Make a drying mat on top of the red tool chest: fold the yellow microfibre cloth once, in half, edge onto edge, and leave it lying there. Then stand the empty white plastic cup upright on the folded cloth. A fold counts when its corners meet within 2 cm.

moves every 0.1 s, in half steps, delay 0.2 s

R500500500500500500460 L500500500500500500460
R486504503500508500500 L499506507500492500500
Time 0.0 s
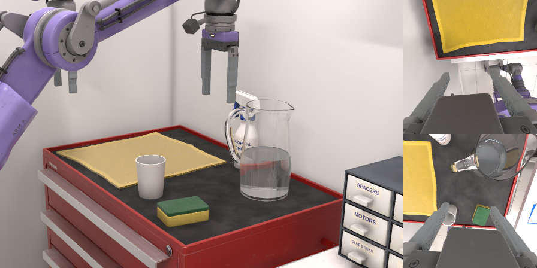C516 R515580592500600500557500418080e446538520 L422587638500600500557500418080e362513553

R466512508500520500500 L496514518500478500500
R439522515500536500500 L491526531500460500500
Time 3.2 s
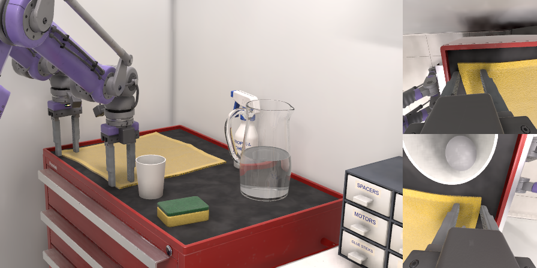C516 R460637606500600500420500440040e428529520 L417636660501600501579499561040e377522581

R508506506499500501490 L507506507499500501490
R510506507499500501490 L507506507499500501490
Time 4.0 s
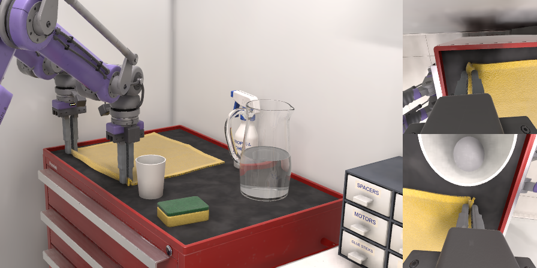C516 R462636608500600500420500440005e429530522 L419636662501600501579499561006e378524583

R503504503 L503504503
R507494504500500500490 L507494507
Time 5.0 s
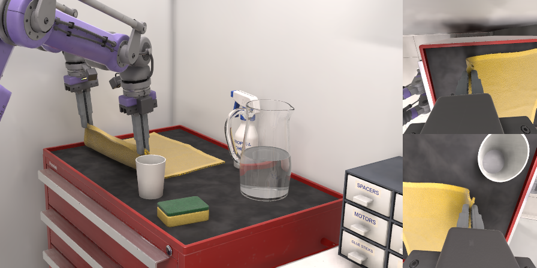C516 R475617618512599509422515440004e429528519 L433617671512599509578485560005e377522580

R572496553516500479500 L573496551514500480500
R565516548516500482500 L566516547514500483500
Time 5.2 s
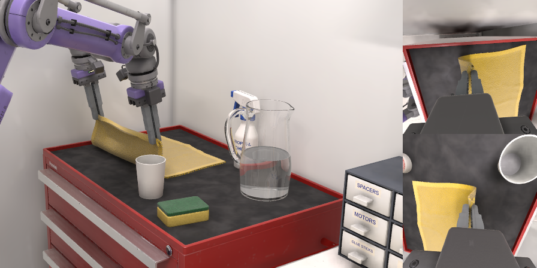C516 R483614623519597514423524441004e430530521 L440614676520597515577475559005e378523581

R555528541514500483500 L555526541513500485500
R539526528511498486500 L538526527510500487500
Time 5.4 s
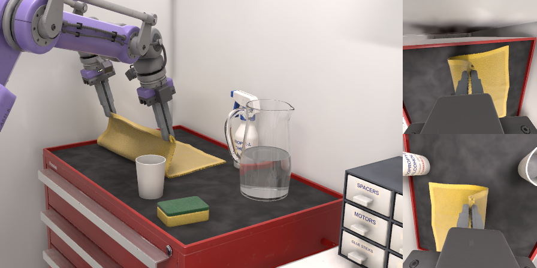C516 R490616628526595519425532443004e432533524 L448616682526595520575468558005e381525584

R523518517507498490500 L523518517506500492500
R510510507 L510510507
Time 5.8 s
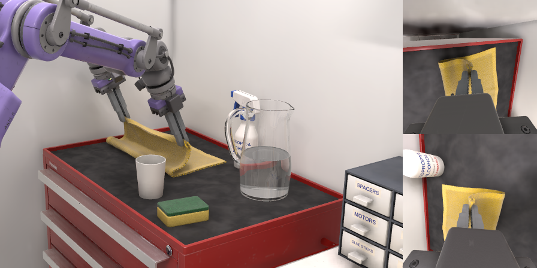C516 R496620633532592525428540444004e434535526 L454620686532592524572460556005e383528587

hold
hold
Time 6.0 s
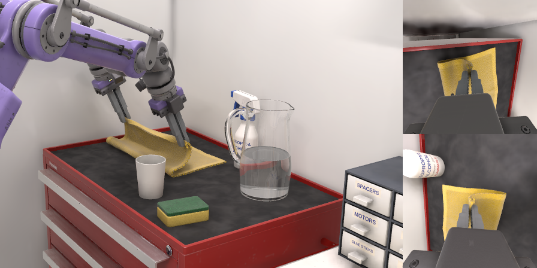C516 R496620633532592525428540444004e434535526 L454620686532592524572460556005e383528587

R507504507503500494500 L506504506503500497500
R514508514506500492500 L513510513506500494500
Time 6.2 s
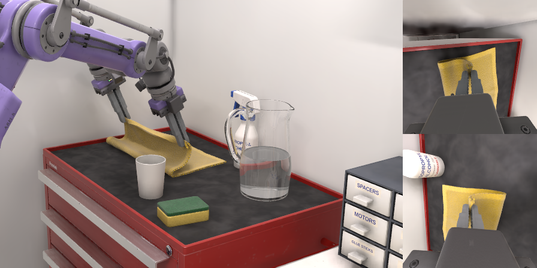C516 R496620633532592525428540444004e434535526 L453620686532592524572460556005e383528587

R523516523509500489500 L520516520507500490500
R530520527511500486500 L523522523510500487500
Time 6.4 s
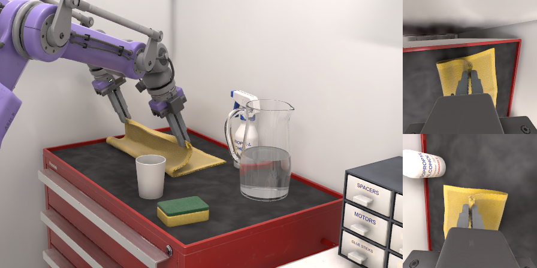C516 R497621634534590526429543445004e434536527 L455621687534590526571457555005e383528588

R531524528513498485500 L525524526513500485500
R530524527511498486500 L525524523513498484500
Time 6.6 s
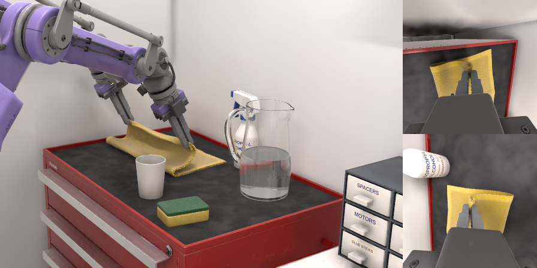C516 R501623637539587530431549446004e434537528 L457623690538588529569452554005e384529589

R528524526511500486500 L523524520510498487500
R524522521510500487500 L520522517509500489500
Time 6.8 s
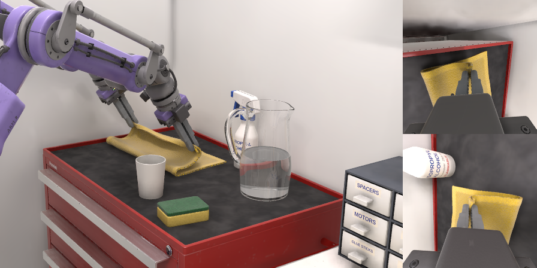C516 R504626640543584533434554448004e435539530 L460626692543584534566446552005e385531591

R517518514509498492500 L516516513507500490500
R511512509504498496526 L508510509506500494525
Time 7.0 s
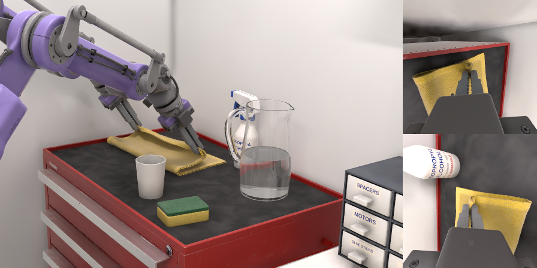C516 R506628642547581536437559450004e436541532 L462628694546581536564441550005e386532592

R506506503503500497500 L506504503
L501502501
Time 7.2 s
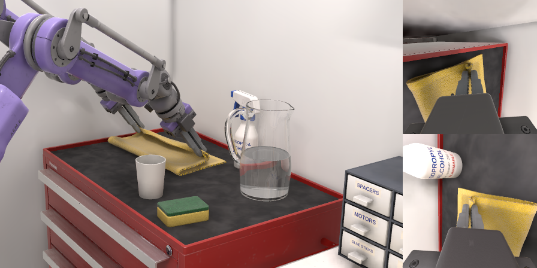C516 R508630643548579538438561451004e437542532 L463629695548579538562439549007e386533593

hold
hold
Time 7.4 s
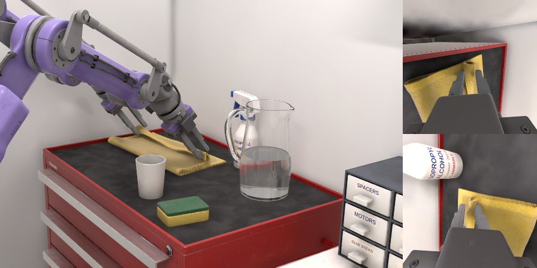C516 R508630643548579539438562451030e437542532 L464630695548579538562439549030e386533593

hold
hold
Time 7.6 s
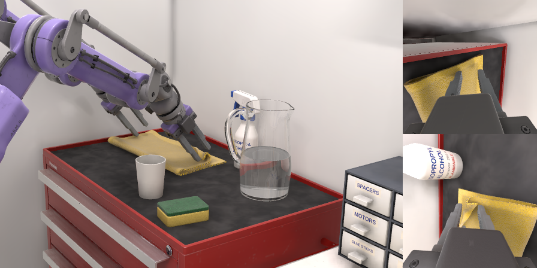C516 R508630643548579539438562451030e437542532 L463630695548579538562439549030e386533593

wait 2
R499500504
R487500518
R477500531
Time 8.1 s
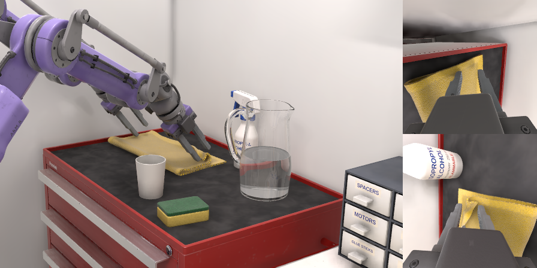C516 R508630643548579539438562451030e437542532 L463630695548579538562439549030e386533593

R477500539
R484500541
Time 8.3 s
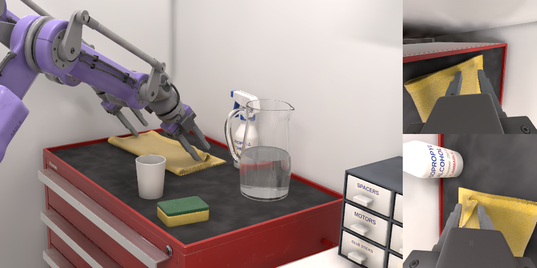C516 R506630646548579539438562451030e436544534 L464630695548579538562439549030e386533593

R497500534
R513500524
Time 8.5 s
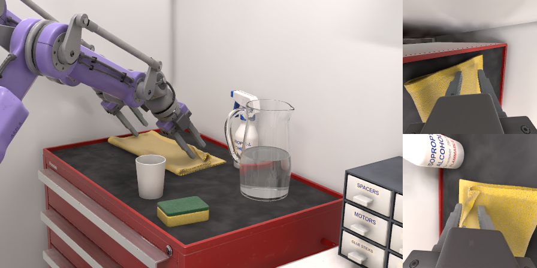C516 R504630650548579539438562451030e436547537 L463630695548579538562439549030e386533593

R527500513
R533500504
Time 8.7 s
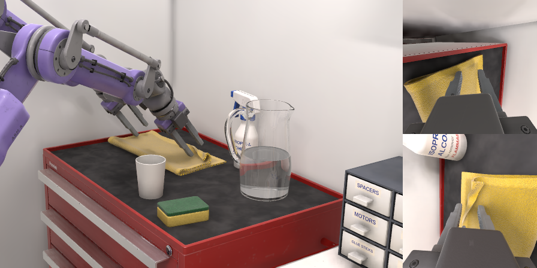C516 R504630654548579538438562451030e436549539 L463630695548579538562439549030e386533593

R533498496500500500500
R534498489
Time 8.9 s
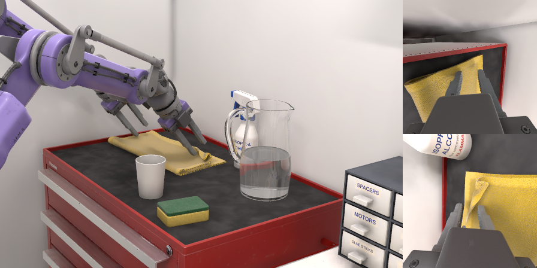C516 R507630655548579538438562451030e437551540 L463630695548579538562439549030e386533593

R535498485
R535498482
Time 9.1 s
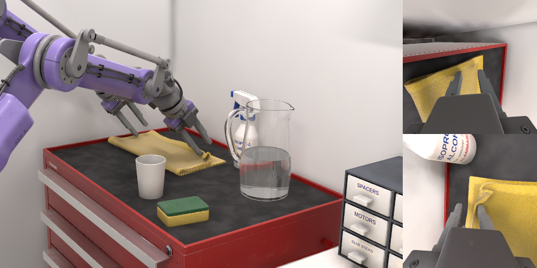C516 R511629654548579538438562451030e439552539 L463630695548579538562439549030e386533593

R534498486
R534496489
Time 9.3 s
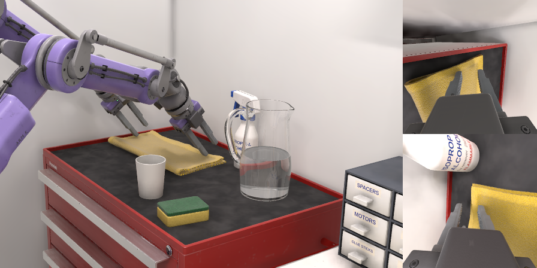C516 R515629652548579538438562451030e440552539 L463630695548579538562439549030e386533593

R527494496
R523488500
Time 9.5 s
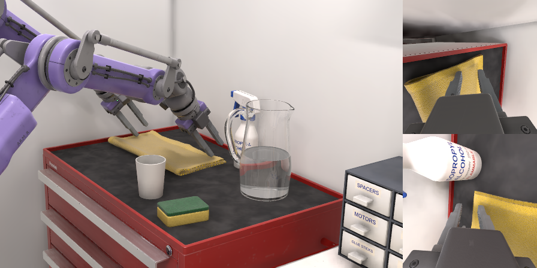C516 R518629651548579538438562451030e442552538 L463630695548579538562439549030e386533593

R513480501
R504474501
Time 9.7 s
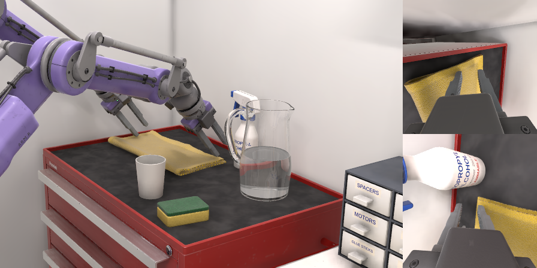C516 R521628651548579539438562451030e443553538 L463630695548579538562439549030e386533593

R500482503
hold
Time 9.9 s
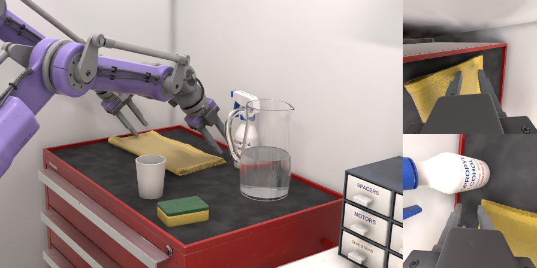C516 R522626651548579538438562451030e443553538 L464630695548579538562439549030e386533593

R500500500
hold
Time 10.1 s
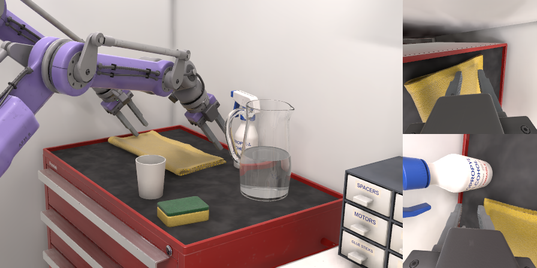C516 R522624651548579538438562451030e443553538 L463630695548579538562439549030e386533593

R497498497 L500498500500500500506
R486488486 L496486496
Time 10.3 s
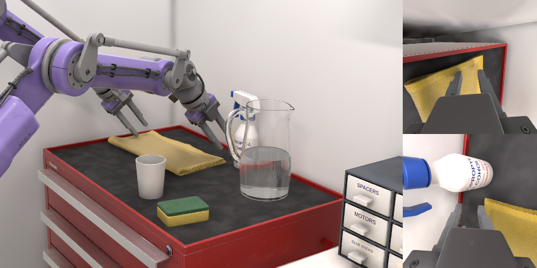C516 R522624651548579538438562451030e443553538 L463630695548579538562439549030e386533593

R469476472499496499540 L490470490500500500515
R449462449492480491540 L480450483
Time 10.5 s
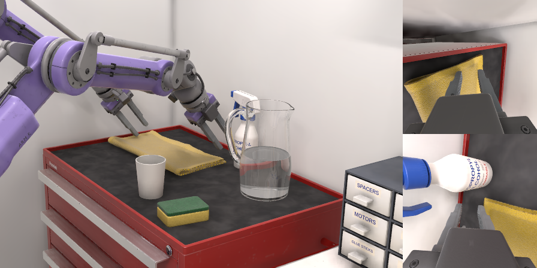C516 R521623650548579538438562451030e442551537 L463629695548579538562439549032e386532593

R435454432482460484540 L473440476
R432454423475444480532 L466438472496500504500
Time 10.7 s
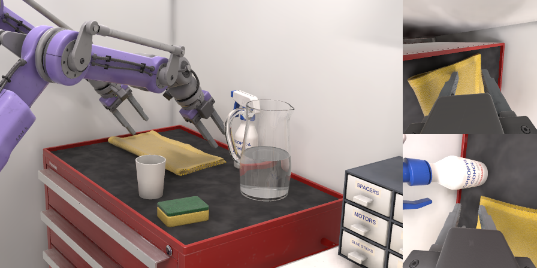C516 R516619645548578540443562446049e439543531 L461624693548579538562439549045e384530590

R434458419472436477500 L463440469493500510500
R437464416470434476500 L463444466491500511500
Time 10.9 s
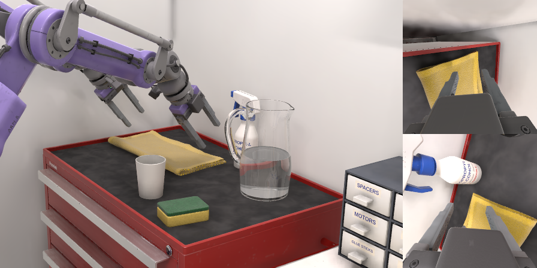C516 R509614636546578542461560430077e434533523 L458617690547580537563440549045e381526585

R437468413470434476500 L462448464491500511500
R438472412470434476500 L458450463491500511500
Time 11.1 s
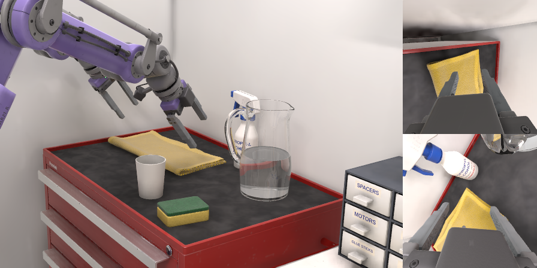C516 R502610627542579545485555417080e430525513 L454611687544583535565444551045e378523581

R440474411469434474500 L456450462491500511500
R440478408469434474500 L456452462491500511500
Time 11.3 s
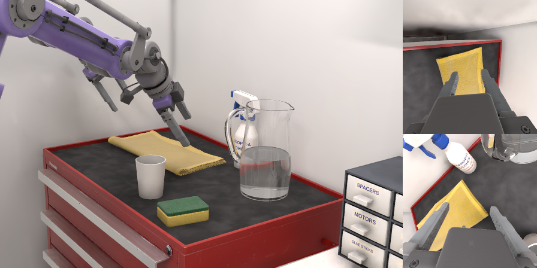C516 R495607618538580546511545412080e425520504 L449605683540586532568449553045e375520576

R441484406470434476500 L456454462491500511500
R442492405470434476500 L456456459490500510500
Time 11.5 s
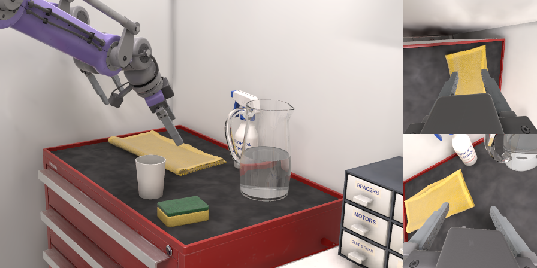C516 R488604608535582546537533413080e420516494 L444600678536588529570453555045e373518572

R444502409470436476500 L456458459490500510500
R452514423473444479500 L462462464493500510500
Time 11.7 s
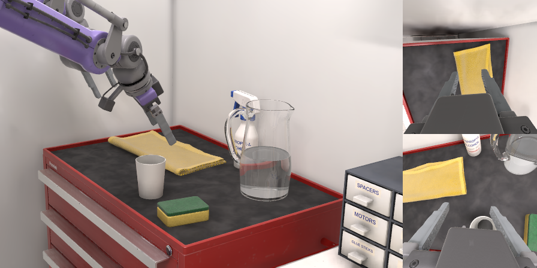C516 R482603597531584545560520422080e415514485 L440595674533591526571458556045e370516568

R465526442479456484500 L469470472494500508500
R482528465487474490500 L479482482494500506500
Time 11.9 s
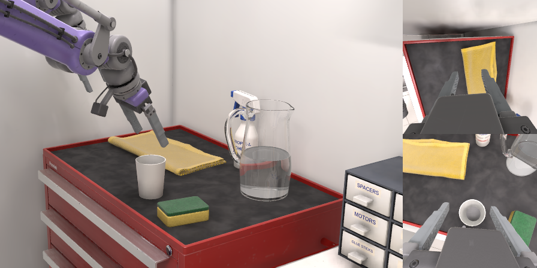C516 R476604588529585543577507436080e411513478 L435590670530593523573462557045e368515565

R493526484 L487490490
L493494496499500501500
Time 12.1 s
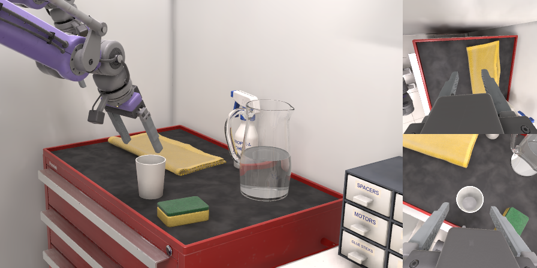C516 R474608584528586542583500445080e409513475 L433588667528594522574465558045e367515563

R500504500
hold
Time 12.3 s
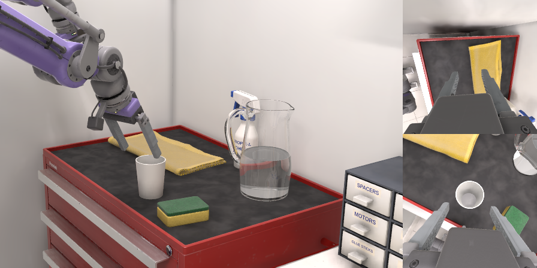C516 R474609584528586542584500445080e410513476 L432587667527594521574466558045e367515562

hold
R504512507
R508526517
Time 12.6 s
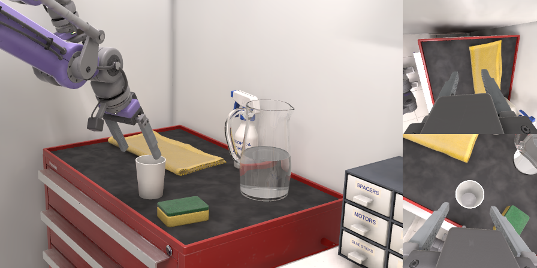C516 R474609583528586542583500445080e410513476 L432587667527594521574466558045e367515562

R514540526
R518550530
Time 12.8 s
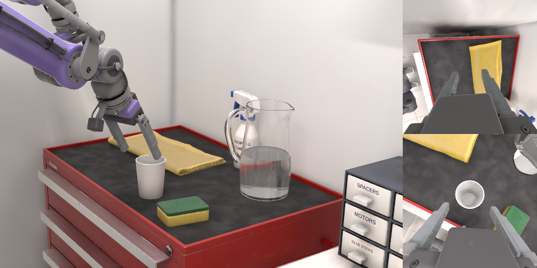C516 R474611584528586542583500445080e411513479 L432587667527594521574466558045e367515562

R521556533
R520554531499498501500
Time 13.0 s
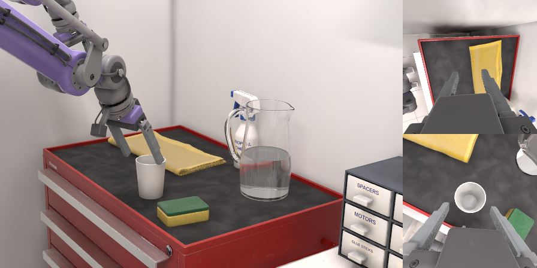C516 R476616587528586542583500445080e415514485 L432587667527594521574466558045e367515562

R514542523
R508528514500500500497
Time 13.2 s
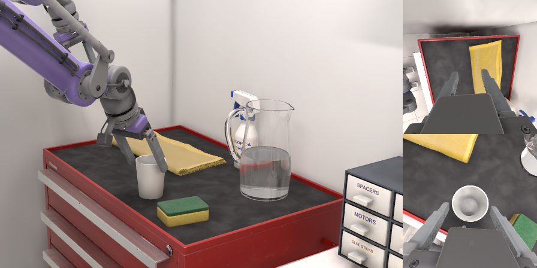C516 R478622591528586542584500445080e419515491 L432587667527594521574466558045e367515562

R506518509
R503512506
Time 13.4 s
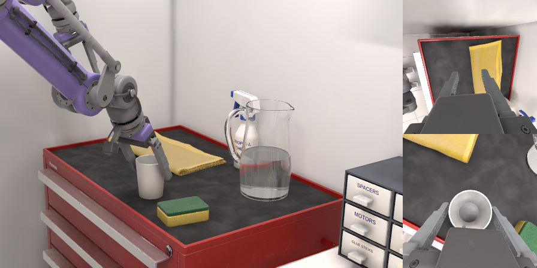C516 R479626593527587542584500446080e421516494 L432587667527594521574466558045e367515562

R503506503500500500497
R501504501
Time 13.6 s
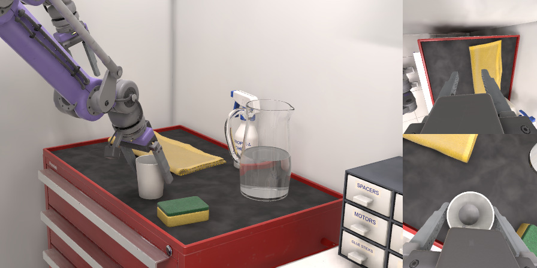C516 R480628594527587542584500445077e422517496 L432587667527594521574466558045e367515562

R501502501500500500497
hold
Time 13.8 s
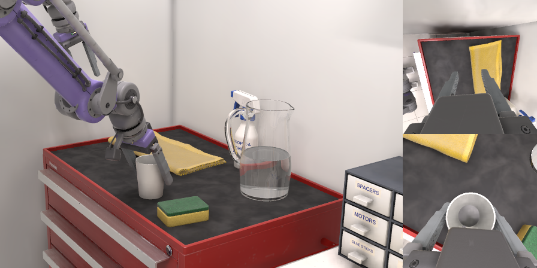C516 R480629594527587542584500445074e422517496 L432587667527594521574466558045e367515562

R500500500500500500497
hold
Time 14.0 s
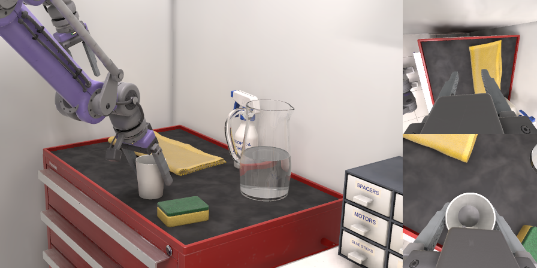C516 R480629594527587542584500445071e422517496 L432587667527594521574466558045e367515562

R500502500500500500497
hold
